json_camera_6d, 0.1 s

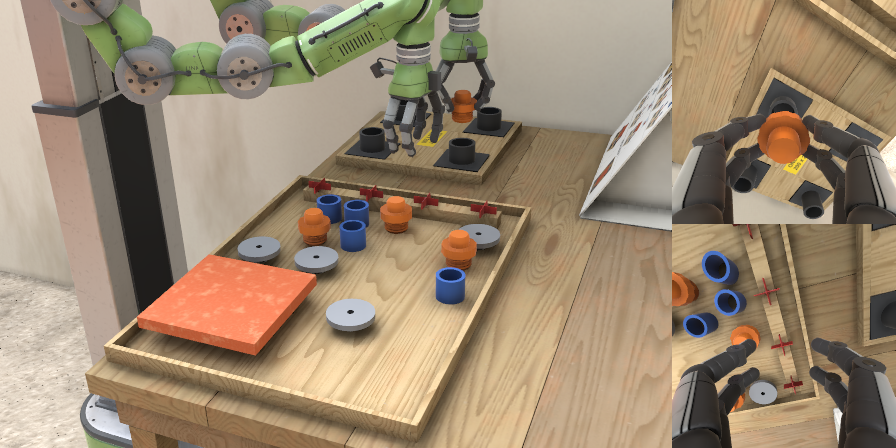R 144 -153 1509, 5 89 45, 60 -39 70, 61, tips 19 -38 147, 18 38 147, -18 38 147, -18 -38 147. L 259 -249 1685, 5 89 46, -100 6 -1, 39, tips 19 28 146, 18 -28 146, -18 -28 146, -18 28 146. Base. Camera 1515, -5 -89 -46
{"right": {"position": [0.144, -0.153, 1.509], "rotation": [-0.797, -0.236, 0.556, 0.601, -0.390, 0.697], "gripper": 0.061, "thumb": [0.019, -0.038, 0.147], "index": [0.018, 0.038, 0.147], "middle": [-0.018, 0.038, 0.147], "ring": [-0.018, -0.038, 0.147]}, "left": {"position": [0.259, -0.249, 1.685], "rotation": [0.034, 0.455, -0.890, -0.998, 0.060, -0.007], "gripper": 0.039, "thumb": [0.019, 0.028, 0.146], "index": [0.018, -0.028, 0.146], "middle": [-0.018, -0.028, 0.146], "ring": [-0.018, 0.028, 0.146]}, "base": [0.000, 0.000, 0.000]}

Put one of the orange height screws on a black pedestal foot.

{"right": {"position": [0.143, -0.153, 1.509], "rotation": [-0.797, -0.235, 0.556, 0.601, -0.391, 0.697], "gripper": 0.061, "thumb": [0.019, -0.038, 0.147], "index": [0.018, 0.039, 0.147], "middle": [-0.018, 0.038, 0.147], "ring": [-0.018, -0.038, 0.147]}, "left": {"position": [0.258, -0.246, 1.688], "rotation": [0.034, 0.455, -0.890, -0.998, 0.061, -0.006], "gripper": 0.025, "thumb": [0.018, 0.006, 0.138], "index": [0.019, 0.004, 0.134], "middle": [-0.017, 0.004, 0.134], "ring": [-0.017, -0.004, 0.134]}, "base": [-0.001, 0.000, 0.000]}
